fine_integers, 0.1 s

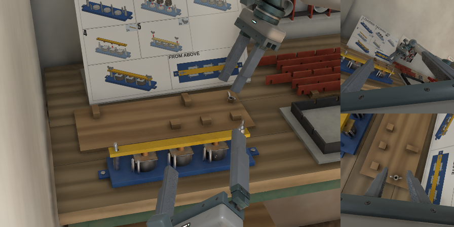R 751 -153 65, 11 48 -87, 98 -22 0, 49. L 436 193 190, 72 -67 14, -58 -50 64, 128. Base. Camera -111 658 740, 68 -49 -54, -60 -80 -1
75140,-15250,6503,-21567,-17269,-5694,4907,43587,19323,18989,15860,-345,13608,12800,0,0,0

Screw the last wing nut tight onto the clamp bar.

75162,-15221,6099,-21594,-17231,-5695,4907,43579,19329,19001,15854,-343,13610,12800,21,14,5
